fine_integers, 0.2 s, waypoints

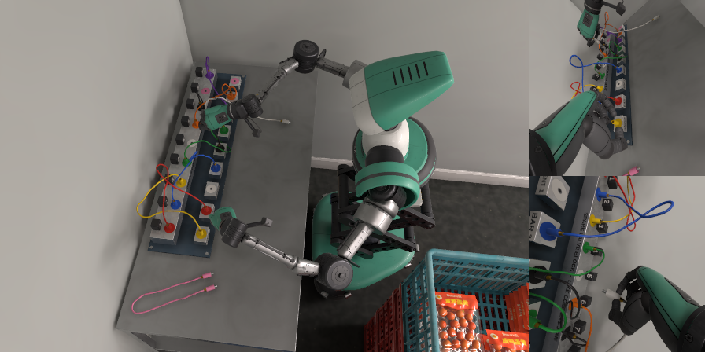R 683 -83 201, 57 -58 -58, 71 70 0, 1, tips 18 36 106, 18 58 108, 7 46 62, -10 43 56, -22 42 51. L 553 334 173, 11 4 -99, -38 92 -1, 11, tips 18 -28 106, 17 -66 108, 6 -44 74, -10 -40 66, -21 -39 60. Base. Camera 368 874 1412, 6 -51 -86, -100 -8 -2
68296,-8290,20095,8662,20551,-4387,133,1791,3556,10575,1831,5826,10774,658,4552,6209,-982,4308,5566,-2241,4233,5061,55298,33440,17313,-5898,29655,244,1148,1767,-2821,10645,1740,-6572,10774,572,-4365,7444,-980,-4002,6596,-2138,-3885,5963,0,0,0

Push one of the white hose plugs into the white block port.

71783,-8019,18785,6865,20054,-3862,0,2077,6099,8792,2461,3303,8673,660,4550,6217,-992,4303,5564,-2209,4235,5070,55290,33426,17319,-5898,29658,244,1164,1768,-2815,10646,1736,-6508,10761,560,-4396,7473,-984,-3994,6597,-2078,-3905,5975,-12,2,-1
